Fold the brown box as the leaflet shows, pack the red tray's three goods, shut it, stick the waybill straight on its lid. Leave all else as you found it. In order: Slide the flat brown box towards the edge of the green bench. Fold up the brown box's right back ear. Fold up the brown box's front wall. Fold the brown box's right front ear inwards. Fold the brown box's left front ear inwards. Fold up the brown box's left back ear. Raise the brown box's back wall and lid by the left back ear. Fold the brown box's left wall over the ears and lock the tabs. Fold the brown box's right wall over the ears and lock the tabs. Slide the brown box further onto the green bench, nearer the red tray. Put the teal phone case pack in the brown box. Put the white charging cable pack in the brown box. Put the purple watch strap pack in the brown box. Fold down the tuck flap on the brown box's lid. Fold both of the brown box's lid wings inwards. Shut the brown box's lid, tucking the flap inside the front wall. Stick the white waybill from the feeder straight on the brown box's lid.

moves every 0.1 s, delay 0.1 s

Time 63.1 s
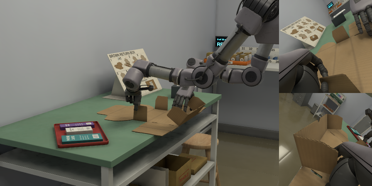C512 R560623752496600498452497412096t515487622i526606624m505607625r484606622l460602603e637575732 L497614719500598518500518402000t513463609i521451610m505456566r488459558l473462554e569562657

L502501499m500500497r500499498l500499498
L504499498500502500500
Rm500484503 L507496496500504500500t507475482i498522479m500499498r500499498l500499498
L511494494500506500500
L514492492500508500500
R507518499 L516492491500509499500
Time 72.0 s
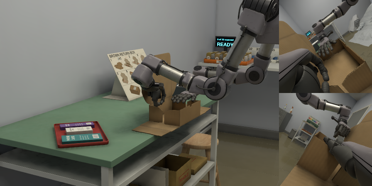C512 R562624753482588456448453429031t559603574i530643597m505654602r480644598l455625580e646574752 L523603699515595527462531413000t516465608i521448610m505455563r488457556l472460551e578572637

Rl500499502 L494503442509492494500t500502500i500497500m500502507r500503507l500501504
Rt498501500l500499503 L493505442508492495500t500505500i501494500m500501507r500502506l500501505
Rt499500500l500499503 L493505443508492495500t500508500i501493500m500500505r500501505l500501504
Rl501498503 L495504460505494496500t500510501i501491500l500501504
Rt499500501l501497504 L498502482502497498500t500511501i501490500m500499502
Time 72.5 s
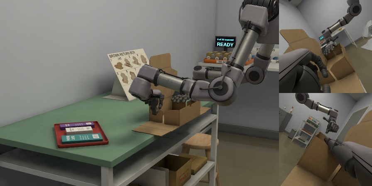C512 R562624753482588456448453429030t556604574i530643597m505654602r480644598l455624582e646574752 L520604672519589541476545414011t516473608i522438610m505457573r489460565l473462558e577567603

Rt500500501l501497504 Lt500511500i501489500
Rt500500501l501497504 Lt500511504i501489500m500500501
L502501499500500500500t500511509i501489503
Rt501499501l500499501 Lt500512513i501489508
Rt499500501l500499501 Lt500506510i500496506
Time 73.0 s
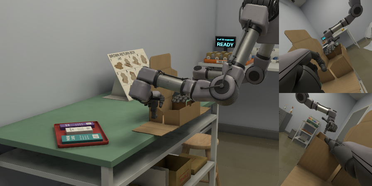C512 R562624753482588456448453429029t556604574i530643597m505654602r480644598l456621586e646574752 L521604672519589542477546414038t515491618i524420614m505457574r489460566l473463560e577566602

Rt501499501 Lt500503505i500497505m500500502
Lt500506503i501491507m500497517
Lt500511502i502481508m500479539
Lt500516500i502480505m500456546
Lt500512499i501489501m500446532
